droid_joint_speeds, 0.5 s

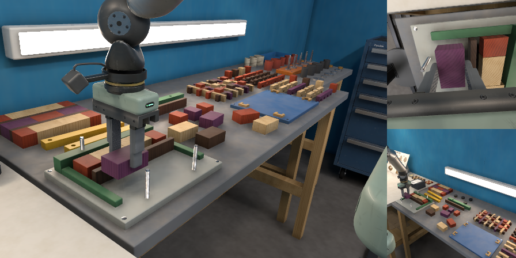R joints -36 41 1 93 -1 46 -53, 491 333 81, 0 0 -100, 100 0 0, 43. Torso joints 514. Base. Camera 100 683 351, 54 -75 -38, -79 -60 7

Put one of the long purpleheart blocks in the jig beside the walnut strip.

[0.01, 0.08, 0.00, 0.00, -0.01, -0.09, 0.00, 0.70, 0.000, 0.000, 0.000, 0.000]
